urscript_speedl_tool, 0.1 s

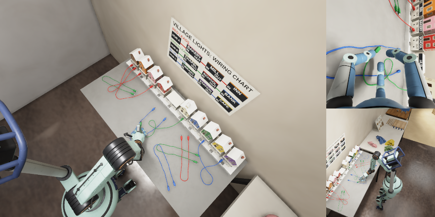R -112 1184 289, -1 60 80, 86 -41 32, 30, tips 0 -22 147, 20 12 147, -20 12 147. Base. Camera 1247, 5 93 35, 100 -5 0

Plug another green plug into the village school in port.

speedl(in_tool([-0.045, 0.008, 0.132, 0.13, 0.07, -0.10]), a=5)
rq_move(213)
set_thumb([0.000, 0.014, 0.000])
set_index([-0.009, 0.000, -0.001])
set_middle([0.000, 0.000, 0.000])
set_base([0.000, 0.000, 0.00])
